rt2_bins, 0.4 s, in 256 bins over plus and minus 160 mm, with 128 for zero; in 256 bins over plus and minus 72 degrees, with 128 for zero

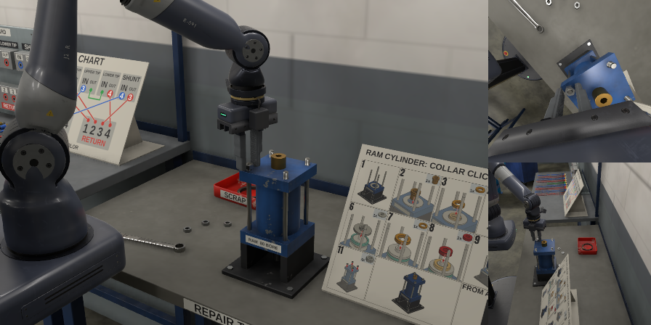R 364 -241 247, 0 0 -100, 95 -30 0, 24. Base. Camera -528 -850 665, 77 53 -36, 57 -82 -2

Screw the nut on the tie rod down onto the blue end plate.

0 128 128 128 128 128 210 198 128 128 128
